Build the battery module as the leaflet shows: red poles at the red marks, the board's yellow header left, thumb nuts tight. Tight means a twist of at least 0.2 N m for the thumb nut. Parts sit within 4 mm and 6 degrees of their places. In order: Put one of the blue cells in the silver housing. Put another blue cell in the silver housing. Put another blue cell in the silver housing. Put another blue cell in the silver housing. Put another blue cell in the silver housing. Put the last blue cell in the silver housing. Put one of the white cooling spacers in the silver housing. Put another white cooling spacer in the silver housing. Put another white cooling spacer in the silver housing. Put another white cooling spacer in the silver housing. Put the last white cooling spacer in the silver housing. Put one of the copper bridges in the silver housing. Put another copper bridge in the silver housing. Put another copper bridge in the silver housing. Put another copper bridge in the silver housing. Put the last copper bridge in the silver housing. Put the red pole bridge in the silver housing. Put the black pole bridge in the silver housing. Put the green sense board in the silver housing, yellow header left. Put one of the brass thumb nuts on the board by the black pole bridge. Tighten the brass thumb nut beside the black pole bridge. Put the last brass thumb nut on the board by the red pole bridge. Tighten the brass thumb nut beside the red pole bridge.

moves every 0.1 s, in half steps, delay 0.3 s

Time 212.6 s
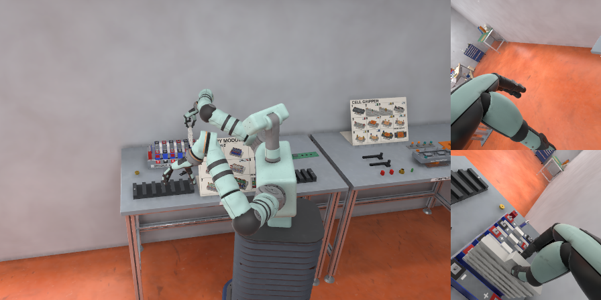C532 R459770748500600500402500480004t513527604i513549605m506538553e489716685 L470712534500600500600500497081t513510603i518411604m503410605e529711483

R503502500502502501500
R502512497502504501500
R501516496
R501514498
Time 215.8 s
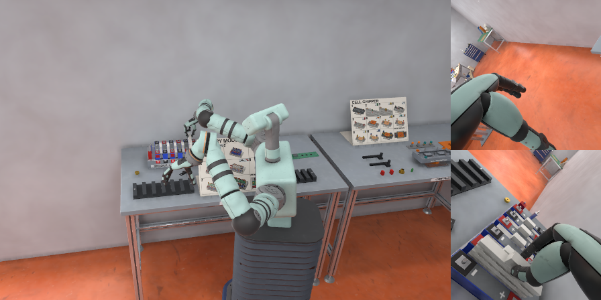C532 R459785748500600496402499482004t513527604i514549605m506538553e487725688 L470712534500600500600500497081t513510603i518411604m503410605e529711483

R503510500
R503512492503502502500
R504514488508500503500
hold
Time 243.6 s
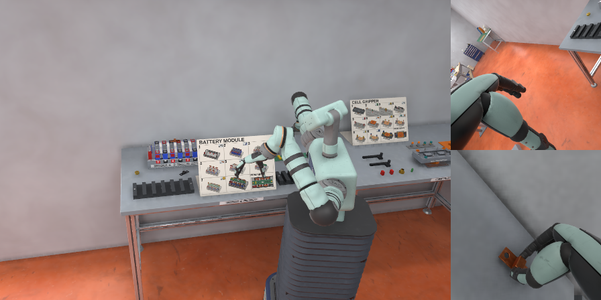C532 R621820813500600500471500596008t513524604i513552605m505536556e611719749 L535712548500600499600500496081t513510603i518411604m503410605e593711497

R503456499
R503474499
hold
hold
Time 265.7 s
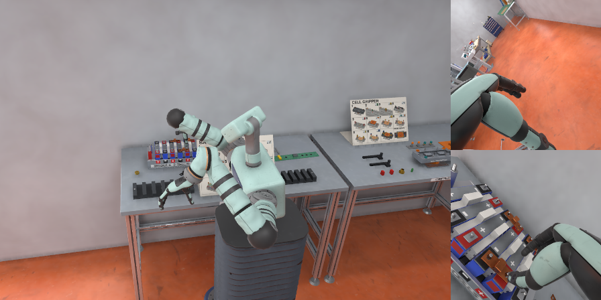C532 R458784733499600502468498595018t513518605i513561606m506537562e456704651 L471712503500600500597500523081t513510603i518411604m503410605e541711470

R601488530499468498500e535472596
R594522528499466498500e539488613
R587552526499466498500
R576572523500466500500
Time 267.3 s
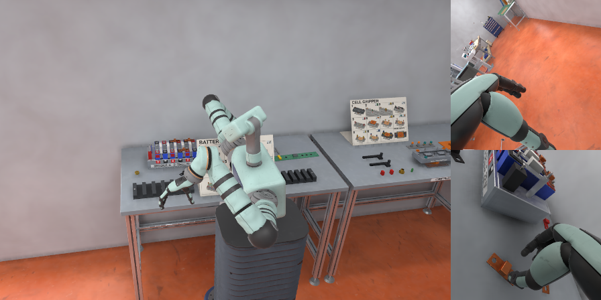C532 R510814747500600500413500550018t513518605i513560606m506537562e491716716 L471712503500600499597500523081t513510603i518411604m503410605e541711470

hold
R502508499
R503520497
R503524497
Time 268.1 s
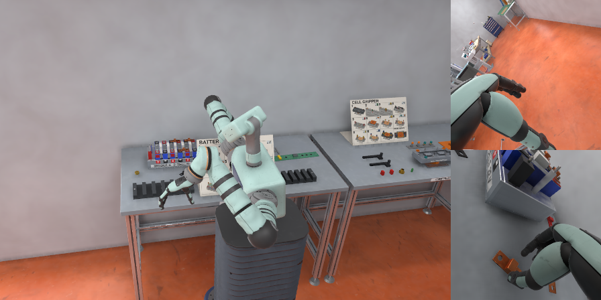C532 R510819747500600500414500550018t513518605i513560606m506537562e494718718 L471712503500600499597500523081t513510603i518411604m503410605e541711470

hold
hold
R502496499
hold
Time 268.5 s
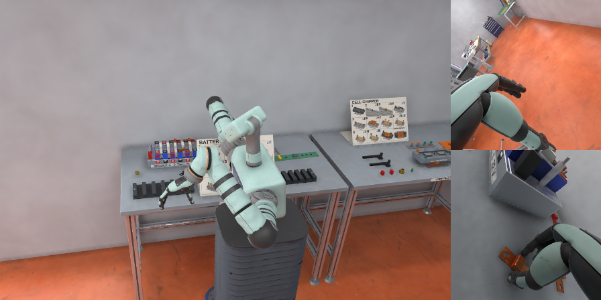C532 R510822747500600500414500550018t513518605i513560606m506537562e496720719 L471712503500600499597500523081t513510603i518411604m503410605e541711470

hold
hold
R503496497
hold
R502498499
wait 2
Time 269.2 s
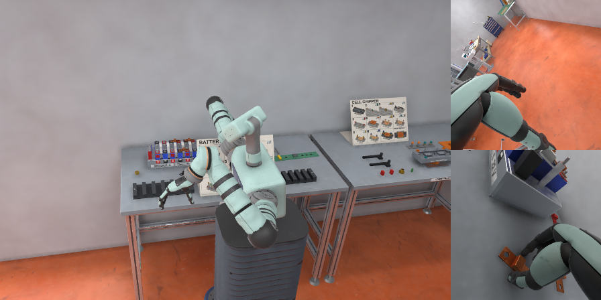C532 R510822747500600500414500550018t513518605i513560606m506537562e496719719 L471712503500600499597500523081t513510603i518411604m503410605e541711470

Rt500506500i500494500
hold
Ri500494500
Rt500505500i500493500
Rt500505500i500493500
Rt500501499i500497499
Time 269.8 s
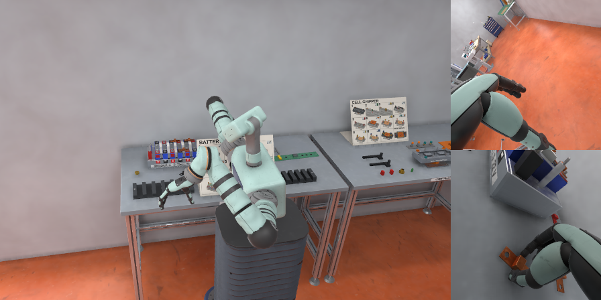C532 R510822747500600500414500550011t513523605i513556606m506537562e496720719 L471712503500600499597500523081t513510603i518411604m503410605e541711470

Rt500505498i501494498
Rt501510497i502490496m500500497
Rt501513496i502489496
hold
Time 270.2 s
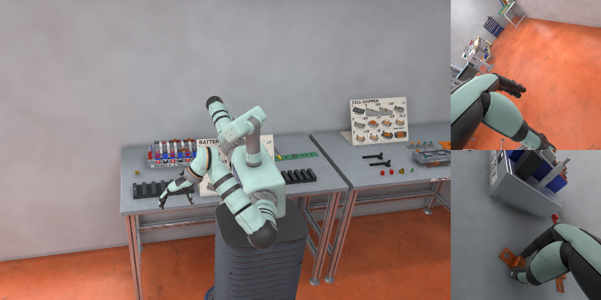C532 R510822747500600500414500550009t513524605i513553606m506537562e496720719 L471712503500600499597500523081t513510603i518411604m503410605e541711470

Rm500500497
hold
Rt501511497i501489497m500500497
hold
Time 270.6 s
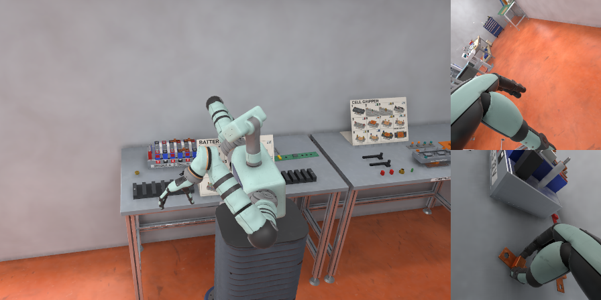C532 R510822747500600500414500550007t513525604i513553605m506537559e496720719 L471712503500600499597500523081t513510603i518411604m503410605e541711470

hold
R503482500i502488496m500500498
R502464499500502500500
R499450498500504500500
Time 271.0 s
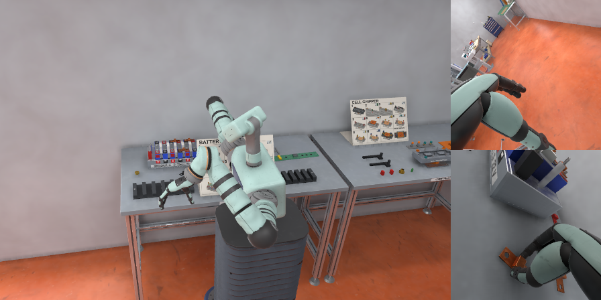C532 R510822747500600500414500550007t513525604i513553606m506537556e496720719 L471712503500600499597500523081t513510603i518411604m503410605e541711470

R496436498498506501500m500500498
R486420496498512501500
R475410492500516500500
R463406489500518500500
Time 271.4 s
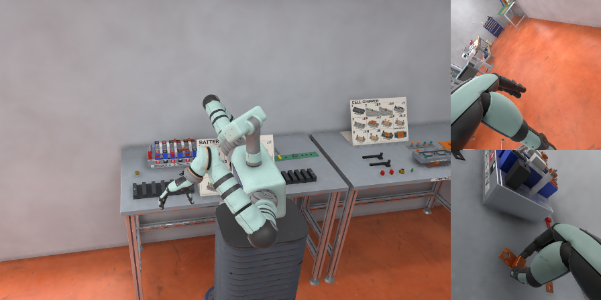C532 R510812747500600500415500553007t513525604i513552605m506537555e489715714 L471712503500600499597500523081t513510603i518411604m503410605e541711470

R450406487500522500500
R438412482500524500500
R429418481500526503500
R424424480500526503500
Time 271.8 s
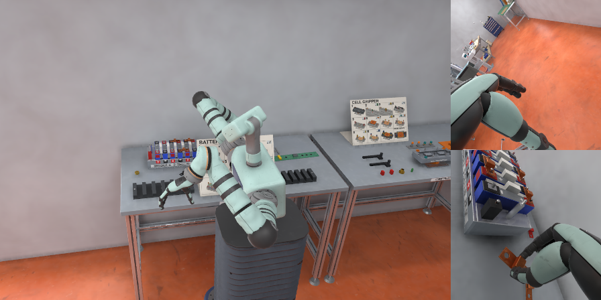C532 R501792745501600500424500565007t513525604i513552605m506537553e475704698 L471712503500600499597500523081t513510603i518411604m503410605e541711470

R420430478500528500500
R414444478500528500500e467490379
R407458476498528501500
R401482475498528501500
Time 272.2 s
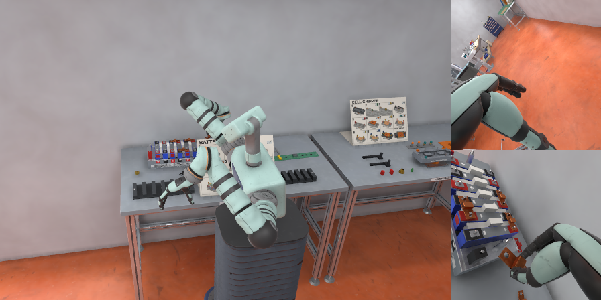C532 R484775740500600500439500579007t513525604i513552605m506537553e464697672 L471712503500600499597500523081t513510603i518411604m503410605e541711470

R399506475501526502500
R406532477501526502500
R411548478498524501500
R415554479498522501500
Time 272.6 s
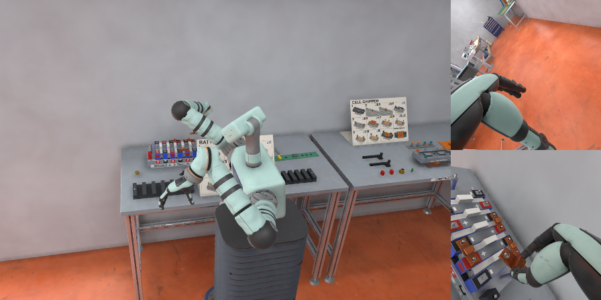C532 R462771735500600500457500590007t513525604i513552605m506537553e457701650 L471712503500600499597500523081t513510603i518411604m503410605e541711470

R422554482501520502500
R432548484501516502500
R443542485498512501500
R456532487500508503500
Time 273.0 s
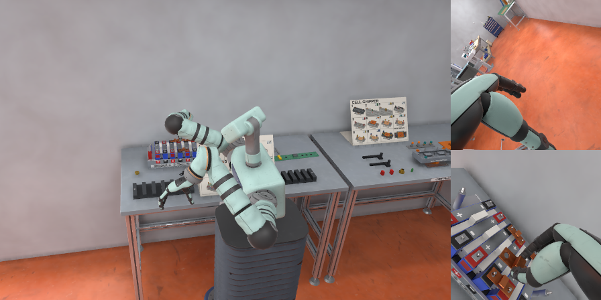C532 R442784731500600500474500597007t513525604i513552605m506537553e452714641 L471712503500600499597500523081t513510603i518411604m503410605e541711470

R468522493501504502500e494524492
R483510496500502500500e497510500
R497500500e499506498
Re500500500
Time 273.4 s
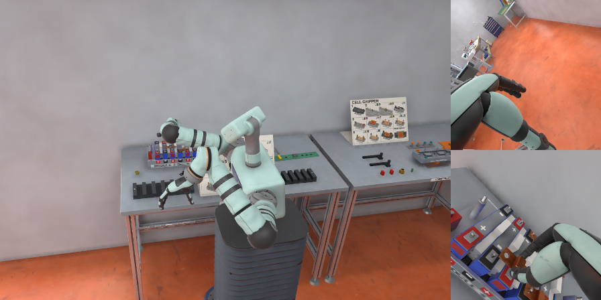C532 R431792728500600500480500598007t513525604i513552605m506537553e449722638 L471712503500600500597500523081t513510603i518411604m503410605e541711470

hold
hold
R500502500501498502500
R499508498504494502500
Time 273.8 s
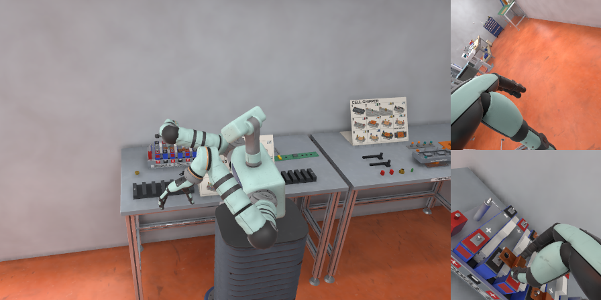C532 R430792728500600500481500598007t513525604i513552605m506537553e449722639 L471712503500600500597500523081t513510603i518411604m503410605e541711470

R502508499
R503506500
R501508502
R501508502
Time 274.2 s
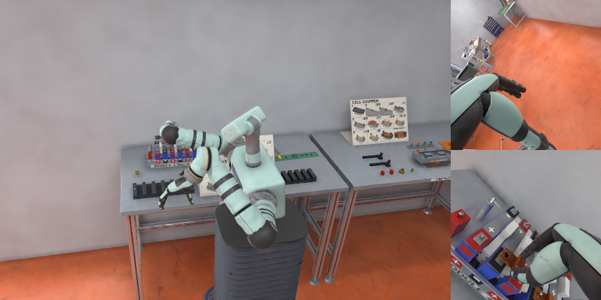C532 R430794727499600502478498598007t513525604i513552605m506537553e449723638 L471712503500600500597500523081t513510603i518411604m503410605e541711470

R503508500
R503508500
hold
R501500502
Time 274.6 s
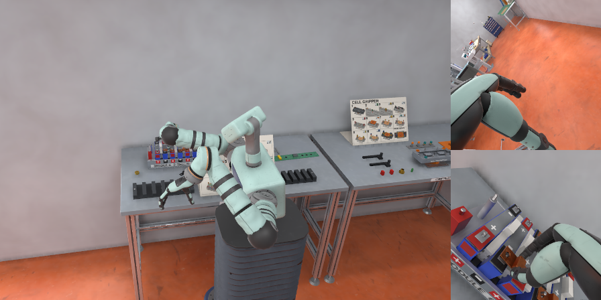C532 R430796727499600502478498598007t512525604i513552605m506537553e449724639 L471712503500600500597500523081t513510603i518411604m503410605e541711470

hold
hold
Rt501508498i501492498
Rt500503499i500497499
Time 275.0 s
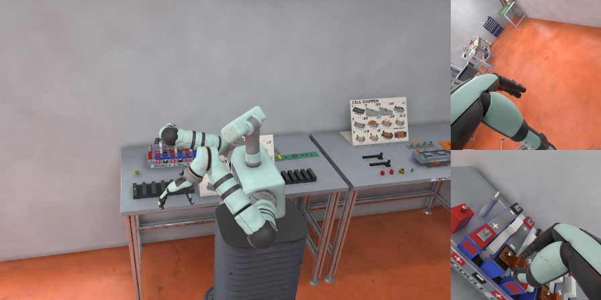C532 R430797727499600502478498598007t513525604i513552605m506537553e448725639 L471712503500600500597500523081t513510603i518411604m503410605e541711470

R503496500t500499500i500501500
Rt500499500i500501500
Rt500498500i500502500
Rt500498500i500502500
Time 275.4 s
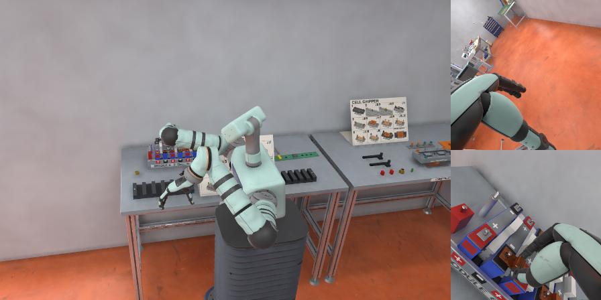C532 R430797727499600502478498598009t513524604i513553605m506537553e448724639 L471712503500600500597500523081t513510603i518411604m503410605e541711470

Rt500494500i500506500m500500501
Rt500496500m500499505
Rm500499506
Rt500499500m500499506
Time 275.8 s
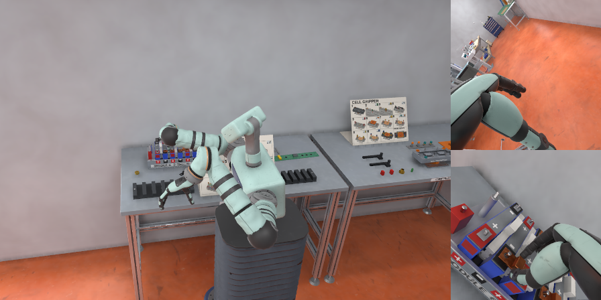C532 R430797727499600502478498598013t512521604i513556606m506537553e449724639 L471712503500600500597500523081t513510603i518411604m503410605e541711470

R501494502m499500505
R501476502
R508456504
R528444515500504500500
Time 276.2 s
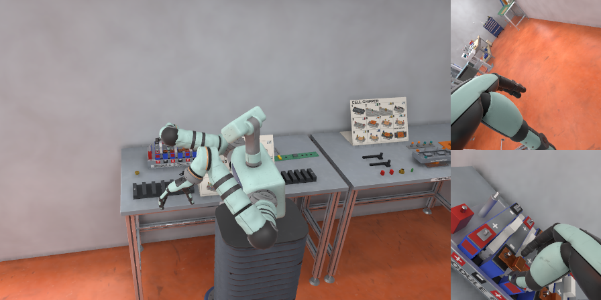C532 R430797727499600502478498598017t512519604i513561606m506536560e449724639 L471712503500600500597500523081t513510603i518411604m503410605e541711470

R550440529500506500500
R569444539500506500500
R577452545500508500500e511460538
R582458549500510500500
